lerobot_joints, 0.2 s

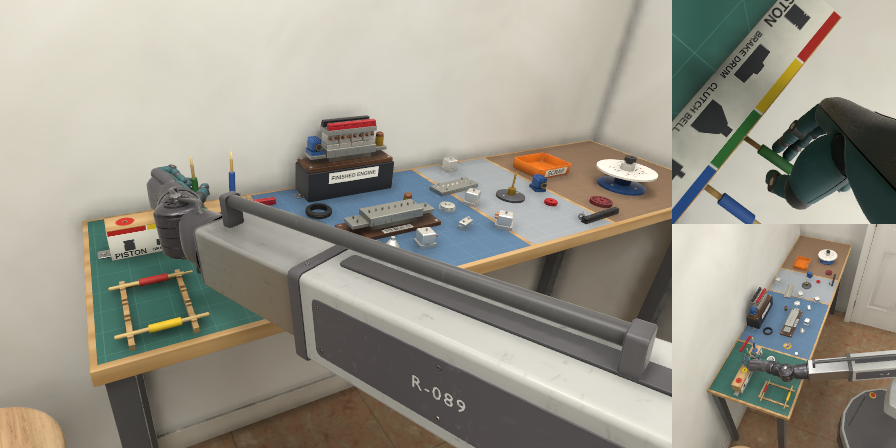R joints -36 82 158 -91 -26 4, 786 378 108, 88 -46 -9, 46 89 -8, 19, tips 15 31 122, 24 65 123, 6 65 123, -8 29 69, -17 31 61. Torso joints 522. Base. Camera -29 282 475, 86 -18 -48, -18 -98 4
{"j1.pos": -36.0, "j2.pos": 81.7, "j3.pos": 157.9, "j4.pos": -91.4, "j5.pos": -26.3, "j6.pos": 4.3, "grip.pos": 21, "thumb_x.pos": 15.3, "thumb_y.pos": 30.9, "thumb_z.pos": 121.9, "index_x.pos": 23.6, "index_y.pos": 65.5, "index_z.pos": 123.2, "middle_x.pos": 6.5, "middle_y.pos": 64.9, "middle_z.pos": 123.3, "ring_x.pos": -8.1, "ring_y.pos": 29.4, "ring_z.pos": 68.9, "little_x.pos": -17.3, "little_y.pos": 30.7, "little_z.pos": 60.6, "t1.pos": 522.1, "forward.pos": 0.0, "left.pos": 0.0, "turn_left.pos": 0.0}

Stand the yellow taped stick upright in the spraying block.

{"j1.pos": -36.8, "j2.pos": 81.9, "j3.pos": 153.9, "j4.pos": -90.9, "j5.pos": -27.0, "j6.pos": 3.8, "grip.pos": 22, "thumb_x.pos": 15.4, "thumb_y.pos": 30.2, "thumb_z.pos": 121.9, "index_x.pos": 23.6, "index_y.pos": 64.5, "index_z.pos": 123.2, "middle_x.pos": 6.4, "middle_y.pos": 65.0, "middle_z.pos": 122.6, "ring_x.pos": -8.1, "ring_y.pos": 29.4, "ring_z.pos": 74.9, "little_x.pos": -18.0, "little_y.pos": 31.8, "little_z.pos": 67.0, "t1.pos": 522.1, "forward.pos": 0.0, "left.pos": 0.0, "turn_left.pos": 0.0}
